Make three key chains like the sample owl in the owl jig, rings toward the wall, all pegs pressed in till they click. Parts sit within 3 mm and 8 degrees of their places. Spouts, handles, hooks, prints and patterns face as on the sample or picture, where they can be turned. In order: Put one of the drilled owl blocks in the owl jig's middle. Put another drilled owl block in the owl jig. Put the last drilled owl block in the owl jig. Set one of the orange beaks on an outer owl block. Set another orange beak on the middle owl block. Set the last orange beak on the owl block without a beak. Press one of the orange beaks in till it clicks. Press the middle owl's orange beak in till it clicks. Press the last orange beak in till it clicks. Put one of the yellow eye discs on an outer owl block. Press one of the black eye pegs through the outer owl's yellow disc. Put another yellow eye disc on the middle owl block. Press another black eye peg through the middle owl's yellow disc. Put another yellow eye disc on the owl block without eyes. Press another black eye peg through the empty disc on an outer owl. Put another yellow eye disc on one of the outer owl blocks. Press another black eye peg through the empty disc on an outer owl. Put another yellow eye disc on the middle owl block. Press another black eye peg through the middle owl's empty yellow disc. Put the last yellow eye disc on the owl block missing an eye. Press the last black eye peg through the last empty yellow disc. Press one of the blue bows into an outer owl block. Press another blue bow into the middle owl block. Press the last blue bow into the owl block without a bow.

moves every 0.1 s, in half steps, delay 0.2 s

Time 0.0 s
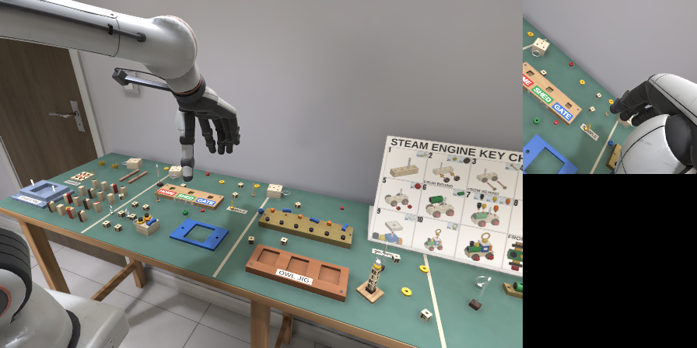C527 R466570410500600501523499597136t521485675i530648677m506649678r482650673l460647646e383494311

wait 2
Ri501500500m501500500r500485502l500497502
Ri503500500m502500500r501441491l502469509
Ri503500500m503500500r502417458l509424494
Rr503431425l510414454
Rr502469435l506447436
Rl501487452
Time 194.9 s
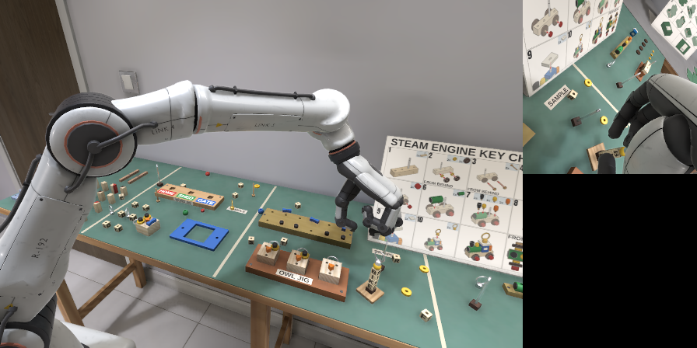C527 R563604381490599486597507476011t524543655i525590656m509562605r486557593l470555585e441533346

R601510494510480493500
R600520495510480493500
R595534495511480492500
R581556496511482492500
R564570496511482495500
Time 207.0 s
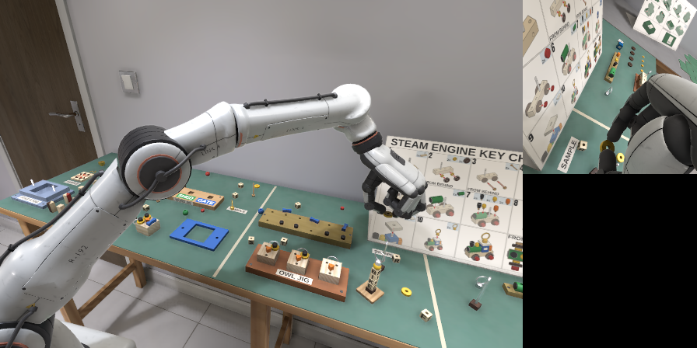C527 R578600393501600501589500454004t525548655i525584656m509564590r486561580l469559573e457548355

R403506444497532502500
R403516444500534503500
R414530453500530503500
R436548462498524504500
R461564476496514505500
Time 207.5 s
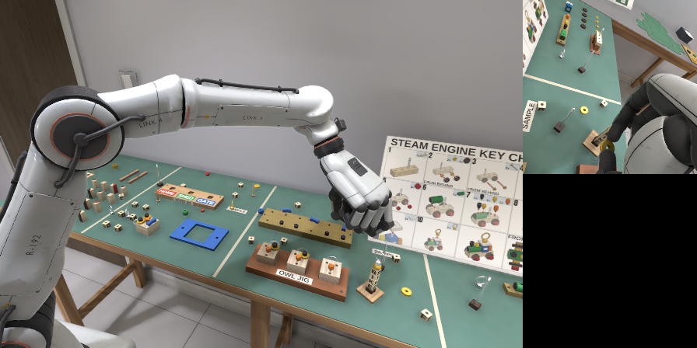C527 R553601379502600502570500429005t525548655i525584656m509564590r486561580l469559573e437531347

R482574488
R493564497498502501500
R497548500
R497528500
R499512498
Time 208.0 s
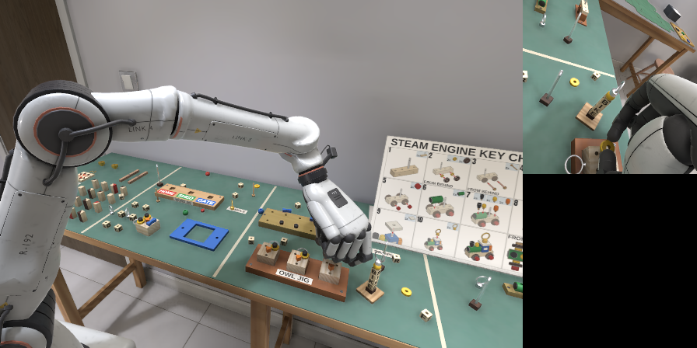C527 R546618375500600501564500423005t525548655i525584656m509564590r486561580l469559573e434529345

hold
hold
hold
R497502500
R498506501
R498508501
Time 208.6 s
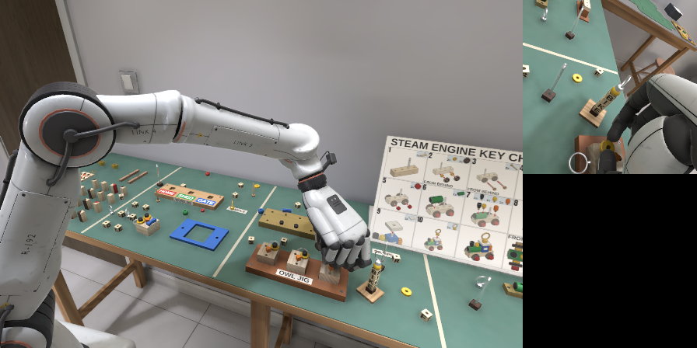C527 R546620375500600501563500423005t525548655i525584656m509564590r486561580l469559573e435529346

R499508498
R499508498
hold
R497502500
R497500500
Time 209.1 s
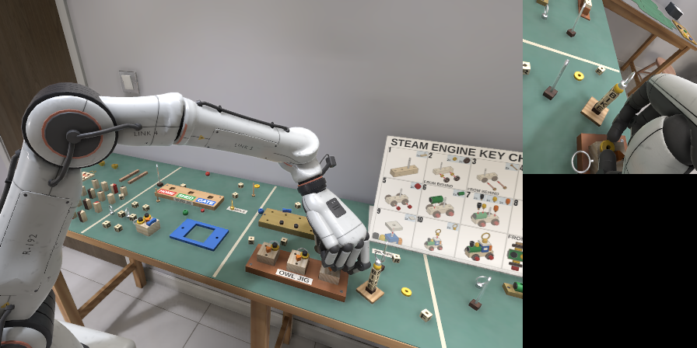C527 R547623375500600501563500423005t525548655i525584656m509564590r486561580l469559573e435530346

hold
hold
Rt500503499i500498499
R499498498t500500501i500499500
Rt500499500i500501500
Rt500498500i500502500
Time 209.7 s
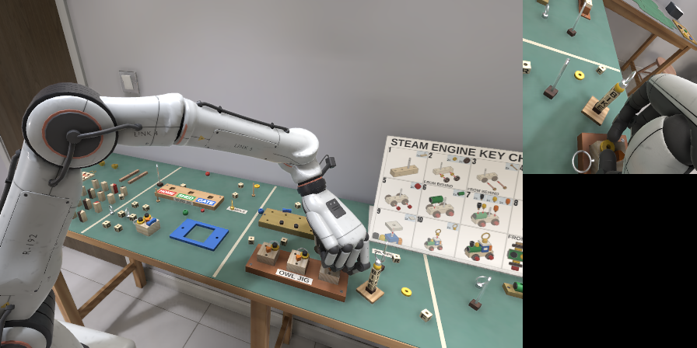C527 R546623375500600501563500423005t525548654i525584656m509564590r486561580l469559573e435530346

Rt500497500i500503500
R498496501i499503500m500499502r500499502l500499502
R498486501500498500500m500499508r500500505l500500504
R498476501500496503500m500497510r500499506l500499505
R494472509498488504500i500501500m500499510r500495506l502496505
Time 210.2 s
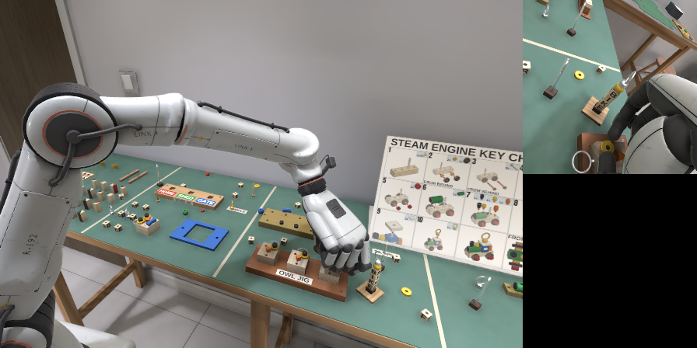C527 R546623375500600501563500423009t524545655i525587657m509564590r486561580l469559573e435530346

R486476522495478506500m499500507r500496506l502497505
R472484543490466507500m499500503r500499506l501498504
R463492559489458508500m500500503r500501505l500501504
R479498574487454509500r500500503l500500503
R504498584486450508500r500500502
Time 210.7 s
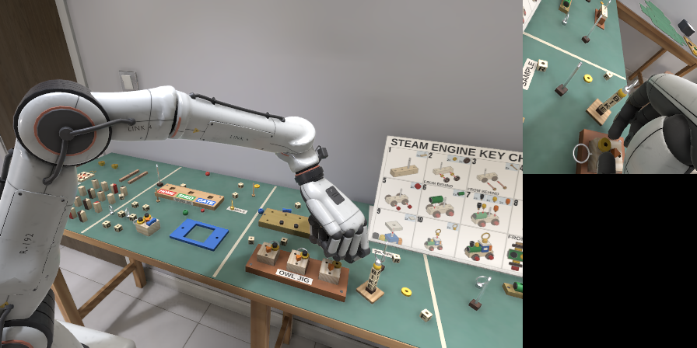C527 R544617380496600496575501434009t524545655i525589657m509562603r486557590l470555581e432528346

R525502586486450508500
R536504580487452507500
R535508569488456504500
R527512555491464501500
R515516534494474499500
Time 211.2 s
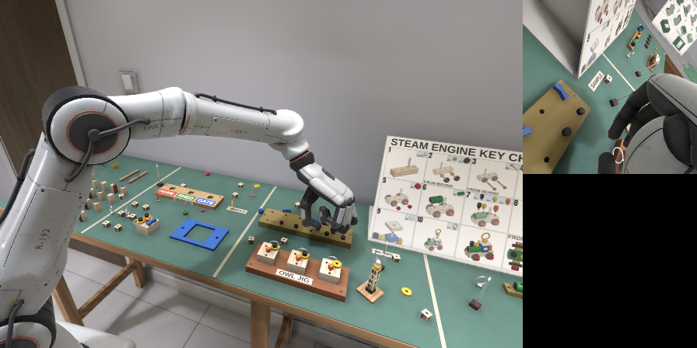C527 R545618400493598479597501474009t524545655i525589657m509561605r486557594l469555584e436533354

R504520516499484498500
R499512506500492497500
hold
R499498498
hold
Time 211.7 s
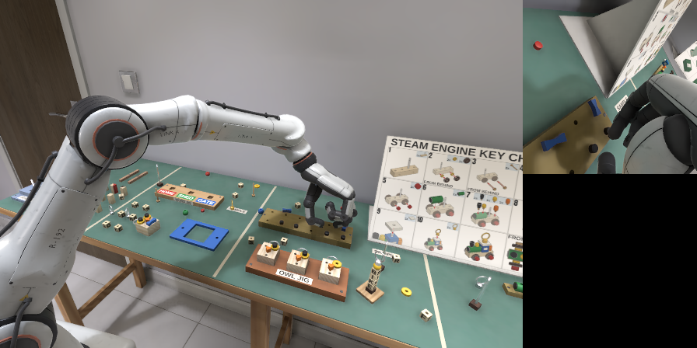C527 R549622409498596472600501496009t524545655i525589657m509561605r486557594l469556584e439536358

hold
hold
R498504501
R498510504
R499516506
R500516503
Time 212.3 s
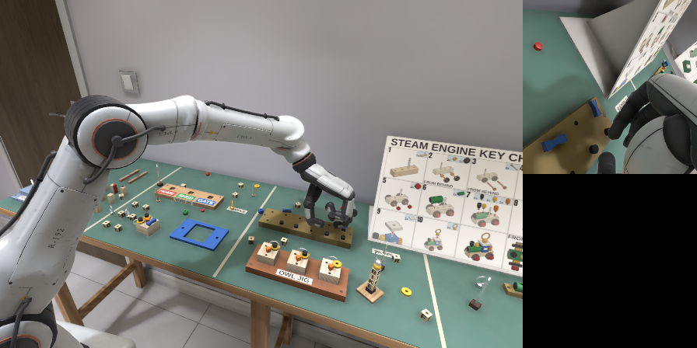C527 R549623409499596472600500496009t524545655i525589657m509561605r486557594l469556584e439536359

R498516501
R498514501
R497510500
R499506498
hold
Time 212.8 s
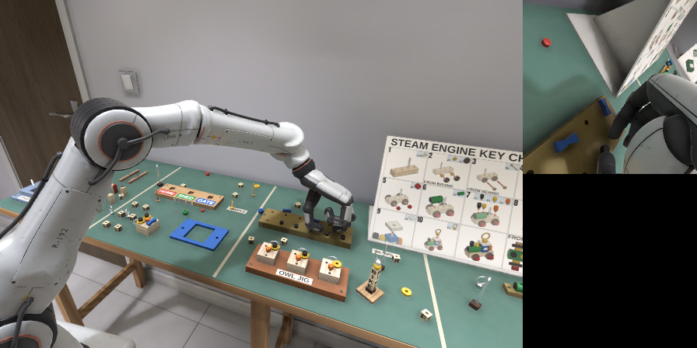C527 R550627410499596472600500496009t524545655i525589657m509561605r486557594l469556584e440537360

hold
hold
Rt500505500i500495500
hold
Ri501495500
Rt500503500i501495500
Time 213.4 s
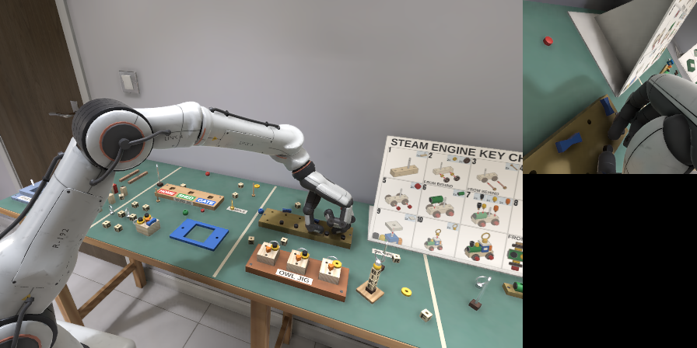C527 R550628410499596472600500496006t524547655i525587657m509561605r486557594l469556584e440538360

Ri501495500
Rt500503500i500495500
Rt500504500i500495500
Rt500504500i500494500
Rt500502498i500497498r500500499
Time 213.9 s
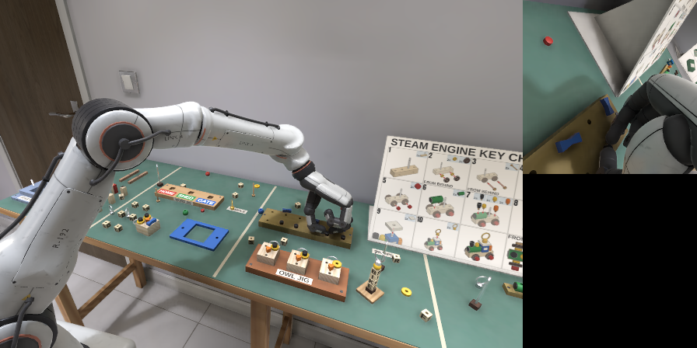C527 R550628410499596472600500496000t524552655i526579657m509561605r486557594l469556584e440538360

Rt501504497i501496497m500500497r500500497l501500498
Rt501507496i501493496m500500496r500500496l501501496
Rt501508497m500500495r500500496
Ri501492497m500500496r500500496l500501496
Rt502509497i502491496m500500496r500501496l500501497
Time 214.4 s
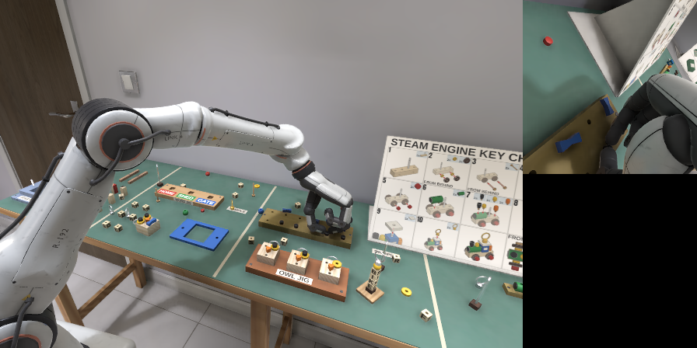C527 R550628410499596472600500496000t524551655i526579658m509562601r486557590l470556581e440538360

Rm500500496r500501496l500501497
R496496498t501508496m500500496r500501496l501501497
R497488500t501510496i501491495m500500496r500501496l501501497
R499480498t501510495i501490494m500500496r500501496l500501497
R499476498m500501496l500501497
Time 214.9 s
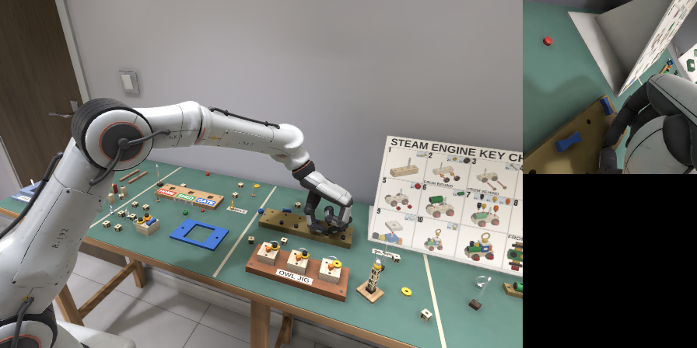C527 R549627410499596472600500496000t524552656i526578658m510562595r486558584l470558576e440537360

R499472498500502500500t501508496i501492496m500501497r499501497
R499466498500504500500m500501497r499502498
R497454490500508500500m500501498
R497444475500512500500r500502499l500500499
R495446449500516500500
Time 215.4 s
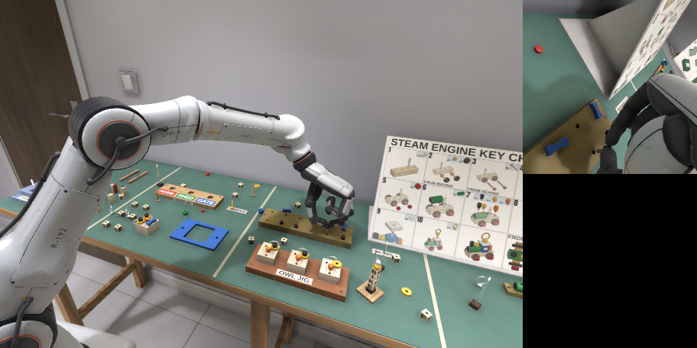C527 R549620409498596472600500492000t524552656i526578658m510563589r486560580l469559573e439536359

R494466420500518500500t502509496i502491495
R493482401500520500500t502510495i502490494
R492494400498522501500t502512495i502489494
R492500407498520501500t501513494i502488493
R494504420498516501500t502514493i503487492
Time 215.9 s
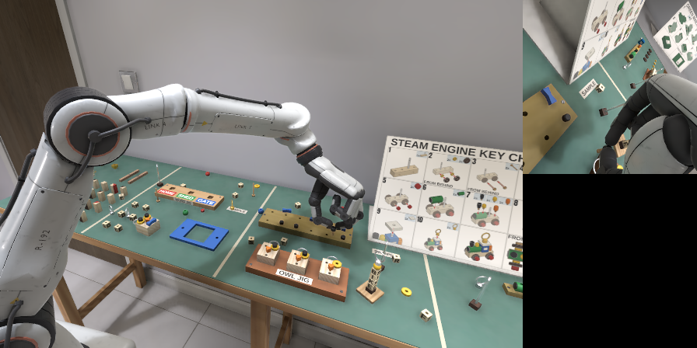C527 R548611392494596474597500477000t524551656i526578658m510564589r486561579l469559572e436532352

R496508439498512501500i503486492
R496516464497510500500
R497516482497506500500
R498508494
hold
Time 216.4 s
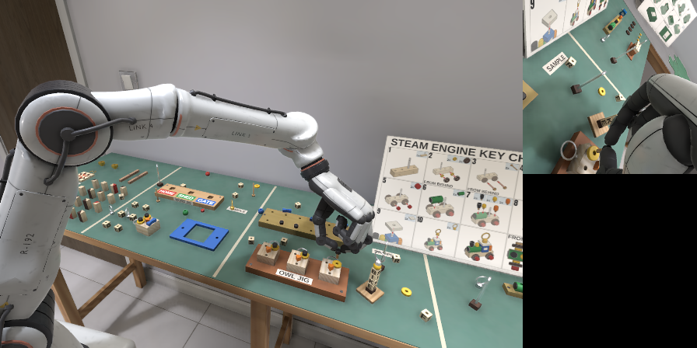C527 R547614376490596475594500465000t524552656i527578658m510564589r486561579l469559572e434529346

R497500500
hold
R499500498502500503500
R501502494506500508500
R503504493504500509500
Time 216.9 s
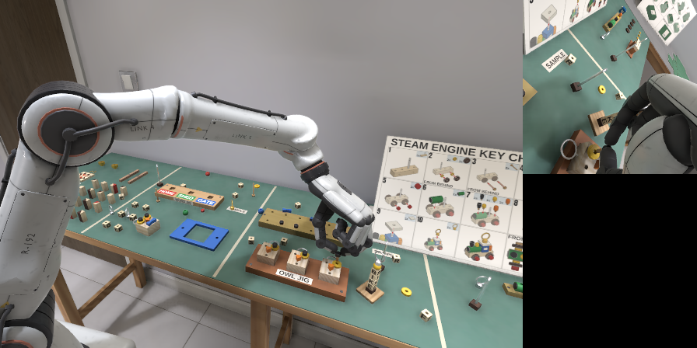C527 R547615375490596474594500465000t524552656i527578658m510564589r486561579l469559572e434529346

R500504497
R499504498
R497504500
R497504500
R497502500
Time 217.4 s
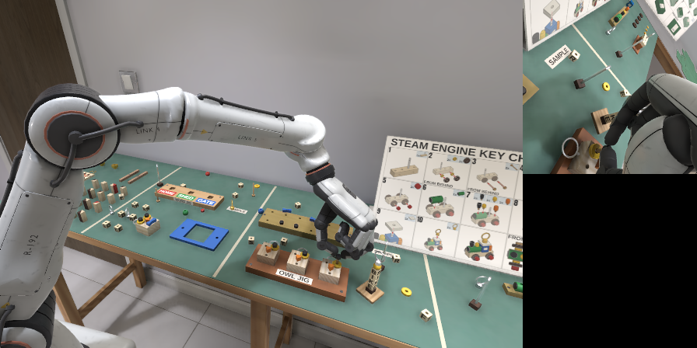C527 R547617375485596476594506465000t524552656i527578658m510564589r486561579l469559572e436530346

R499502498
hold
hold
hold
R497502500t503521489i503481488m500500501r499500501l501500501
R497506500t504526485i505476484r499500500
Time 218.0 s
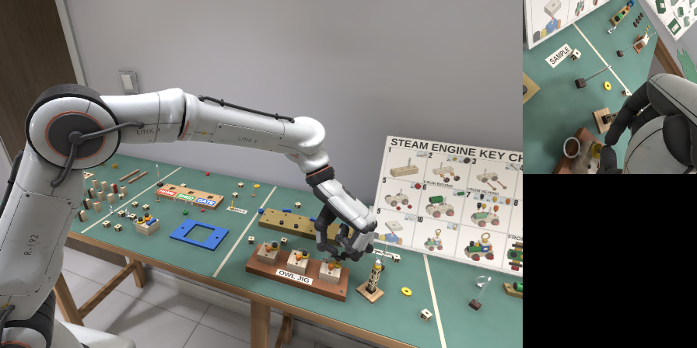C527 R547617375485596476594506465000t524552656i527578658m510564589r486561579l469559572e436530346

R496508498
R496508498i504475483
R497508500t505527484m500500499
R499508498
hold
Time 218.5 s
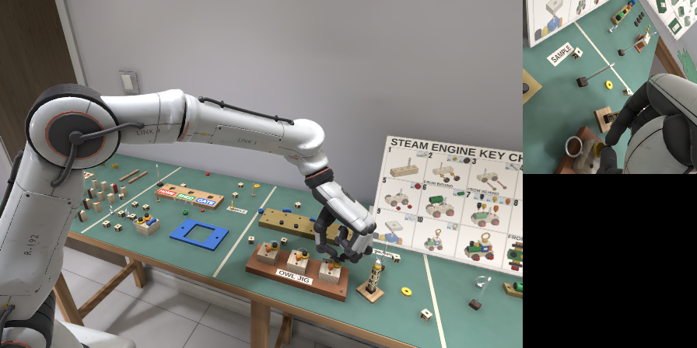C527 R547619375485596476594506465000t524552656i526578658m510564590r485561580l469559573e436530346

hold
R496508498
R496512498
R495516496
R495518496
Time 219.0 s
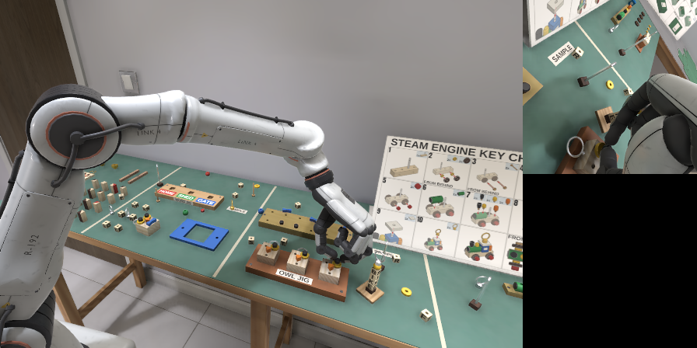C527 R547620375486596476594506465000t524552656i526578658m510564589r485561580l469559573e436530346

R495518496
R494520495
R494522495t504526485l500500499
hold
hold
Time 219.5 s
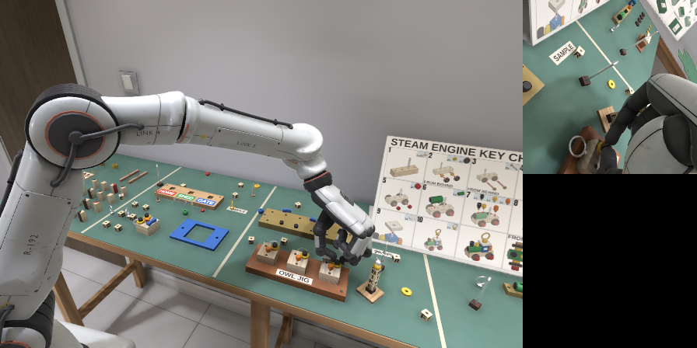C527 R547621375486596477594505466000t524552655i526578657m510564589r485561580l468559572e436530346

R498508497t501514494i502487493l501500500
R499498498t500501500i500499500l500500501
R499496498t500499500i500501500
Rt500498500i500502500
R499496498t500497500i500503500l501500500
Rt500496500i499506500m500499503r500499502l501499502
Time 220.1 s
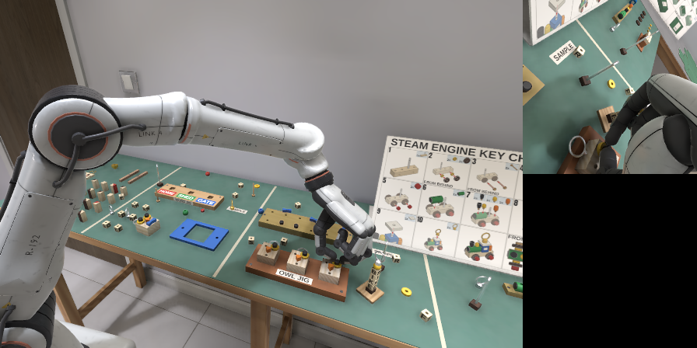C527 R547621375485596476594506465000t524551656i526579658m510564589r485561580l468559573e436530346

Rt500492499i499510499m500499508
R497496500t500495499i499508499m500497510r501497508l502497505
R497484500m499499510r500498505l502498508
R497470500502498499500m499500508r500499504
R497454500503488498500r500500503l501499505
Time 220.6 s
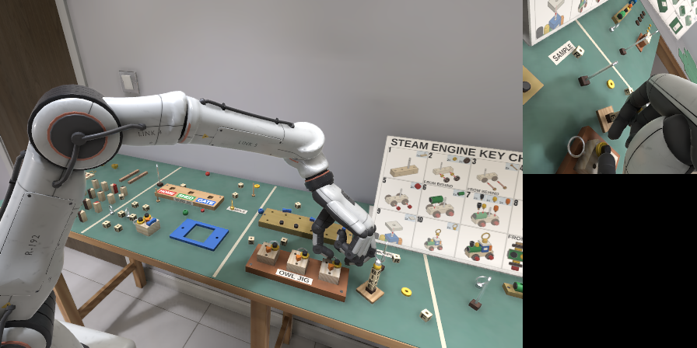C527 R547620374485596476594506465011t524543655i525589657m510561598r486558585l469557577e436530346

R499440498504478499500m500501503l500500503
R509422496506470498500r500500503
R523412491508466497500r500500503l500500502
R537412483509464496500m500500501r500500503
R546418479510462497500r500500503
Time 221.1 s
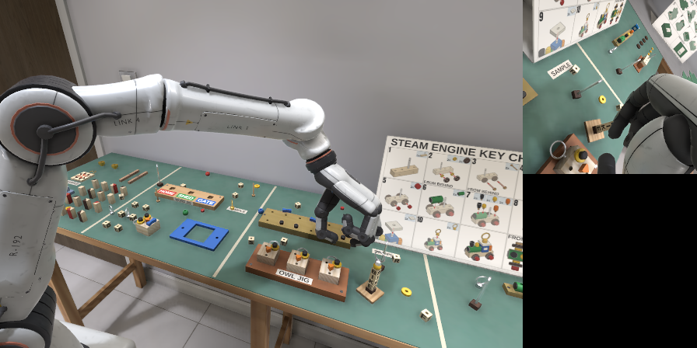C527 R550602374492597478599505486012t524543655i525590657m509562605r486558591l469556584e430526341

R548436463510460497500r500499502
R548456453510460497500
R563482464512460499500
R584506486510462500500
R585542495510462500500
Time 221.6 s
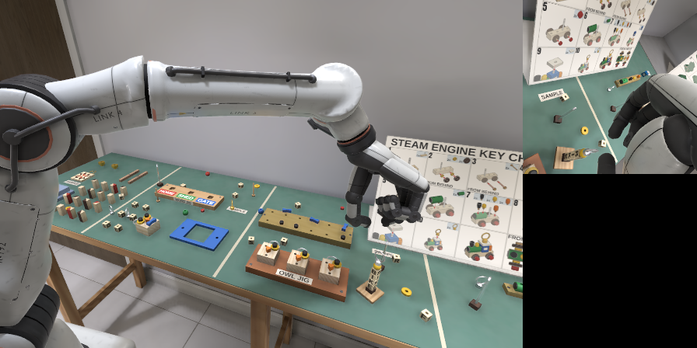C527 R564587366500599485597503524011t524543655i525590657m509562605r486557594l469555585e434527335

R569570497510462500500
R553586491512460499500
R540592491513460501500
R533594488511462502500
R529594489510464503500
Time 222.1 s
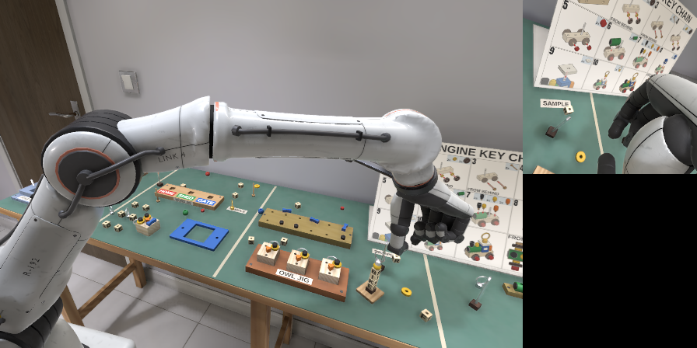C527 R582605365503600493582502558011t524543655i525590657m509562605r486557594l469555585e454538332

R523584491510470503500
R518568494507476503500
R514550495504482502500
R509536496504488502500
R503516498503494500500
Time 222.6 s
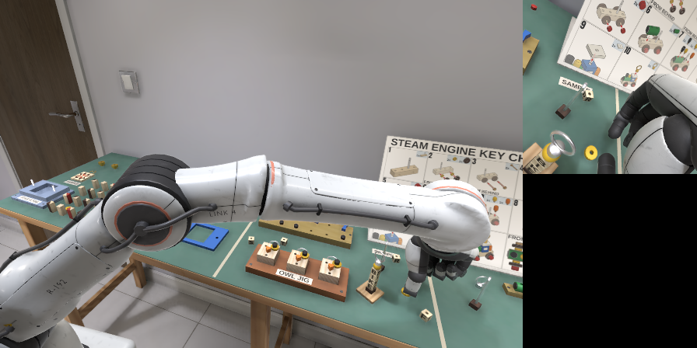C527 R589625363501600499564500577011t524543655i525590657m509562605r486557594l469555585e468552329

R499504498
hold
hold
hold
R494504505
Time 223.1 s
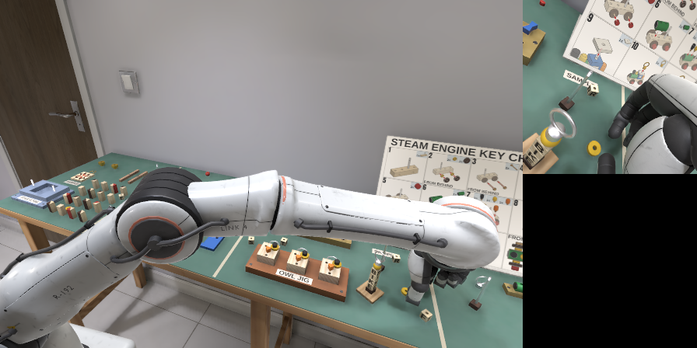C527 R590628362501600500562499579011t524543655i525590657m509562605r486557594l469555585e469554328

R489510508
R489514508
R490516507
R494516505
R494514502
R497510500
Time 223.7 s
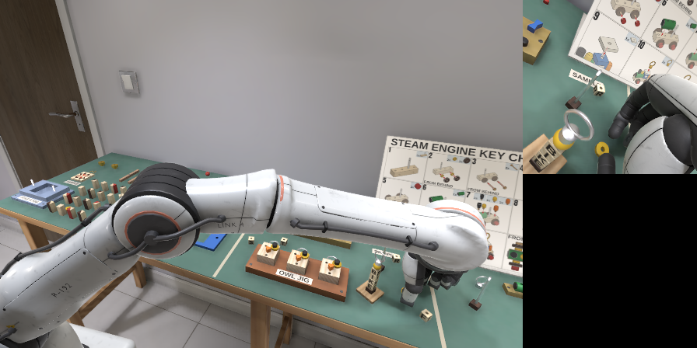C527 R588631364501600500562500579011t524543655i525590657m509562605r486557594l469555585e468552329

R497506500
hold
hold
hold
Rt500505500i500495500
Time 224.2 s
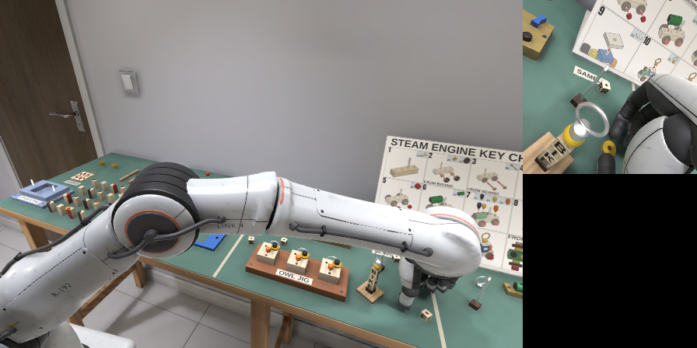C527 R587634364501600500562499579011t524543655i525590656m509562605r486557594l469555585e468552329

hold
Ri500495500
Rt500503500i500495500
Rt500498500i500499500
Rt500500499i500498499m500500499r500500499l501500499
Rt501502498i501497498m500500496r500500496l501501496
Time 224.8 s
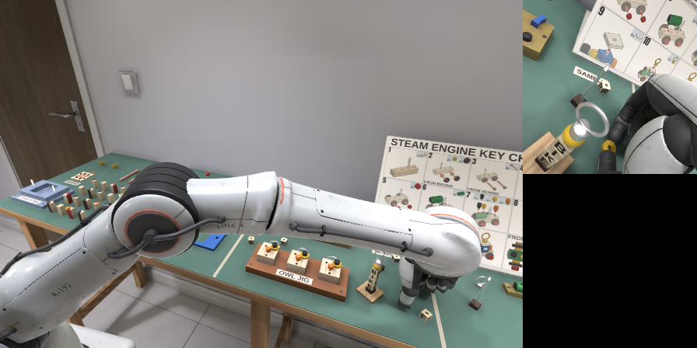C527 R587633364501600500562499579005t524547655i525585657m509562605r486557594l469555585e468552329

Rm500499495
Rt501504499i501497499m500500495r500500496l501501496
Rt500503499i500497499m500500495r500500496l500501497
Rm500500496r500500496l500501497
Rm500500496r500501496l500501497
Rm500501497l500501497
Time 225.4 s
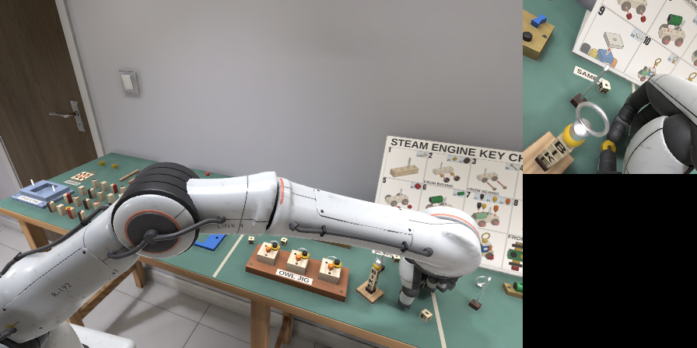C527 R587634364501600500562499579004t525548654i526584656m509562599r486557588l470557580e468552329

hold
Rm500501498r499502498
R500490500
R500478500
R497464500
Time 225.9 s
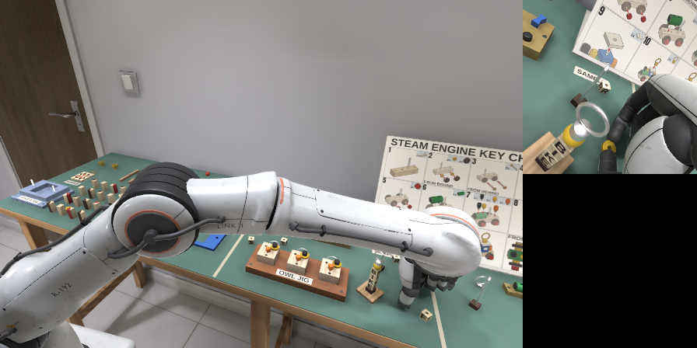C527 R587633364501600500562500579004t524548654i525584656m509563593r486559583l469558576e468552329

R497450500t501504499i501496499m500501498r500501498l501500498
R497432500
R498416501m500501497r500501497l500501498
R500404500
R497396500
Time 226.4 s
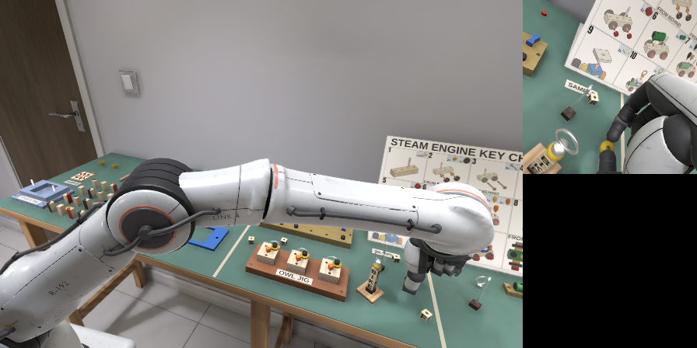C527 R587618364501600500562499579005t525548654i526583657m509564591r486560581l469559574e467550329

R487396502501504502500
R473402507501508502500t500505498i500495498r500501499l501500499
R449426515500510500500
R428454520498510501500
R412474524498510501500
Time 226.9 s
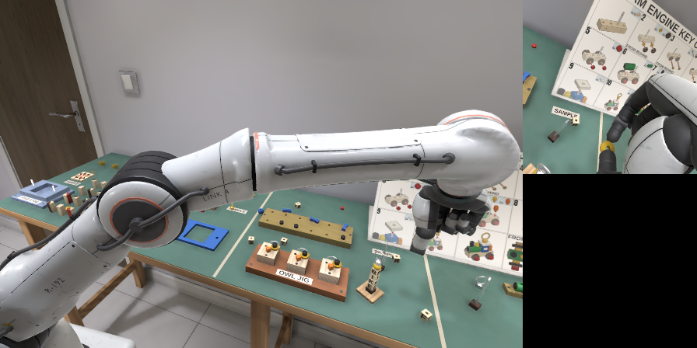C527 R584594365501600501565499576005t524548654i525583657m509564590r486560580l469559573e465548329

R401484527500510500500
R398496526500512500500
R397508528498512501500
R404528525498512501500
R413548523498510501500
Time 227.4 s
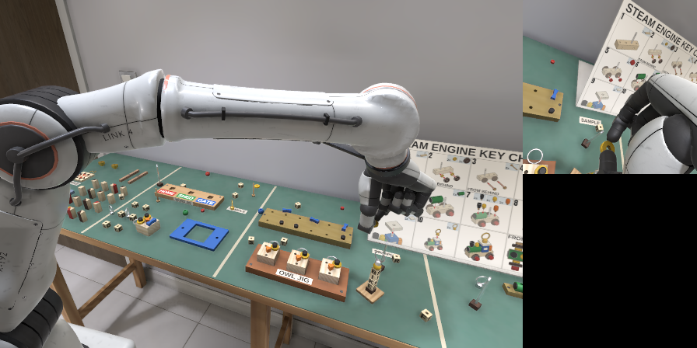C527 R557590373502600500573499568005t524548654i525583657m509564590r486561580l469559572e432526330

R437570516500508503500
R464588509
R487588502
R496578501
R499558498
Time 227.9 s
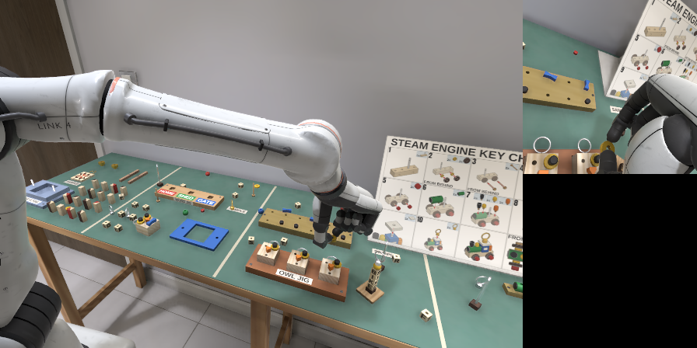C527 R543607377501600500578499563005t524548654i525583657m509564590r486561580l469559572e420522329

R499540498
R500522500
hold
R497498500
hold
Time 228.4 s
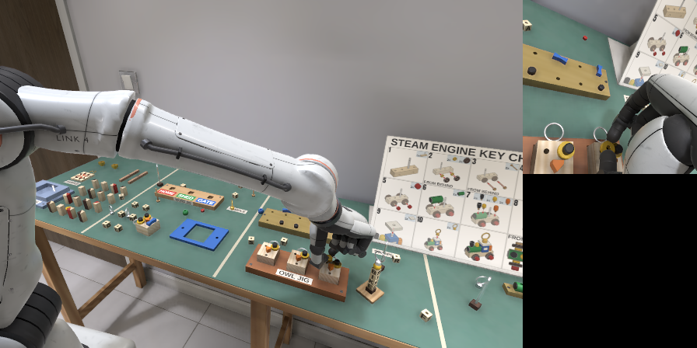C527 R543620377500600500578500563005t524548654i525583657m509564590r486561580l469559572e424523330

hold
R498502501
R498506501501500502500
R498510501
R500510500501500502500
